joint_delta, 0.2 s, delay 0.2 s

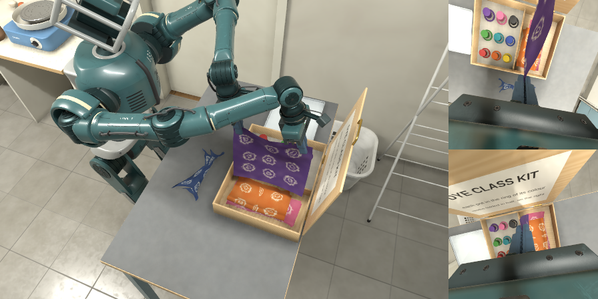R joints 104 -3 -90 33 -93 86 -144, 665 -36 313, 32 0 -95, 0 -100 0, 2. L joints 126 6 -109 85 -64 77 -108, 468 -33 312, 20 0 -98, 0 -100 0, 2. Torso joints 422. Base. Camera 722 -656 1091, -27 55 -79, 92 39 -5

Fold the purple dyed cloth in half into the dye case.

R467539487569487466528498 L469488480516469463530498 B500500500
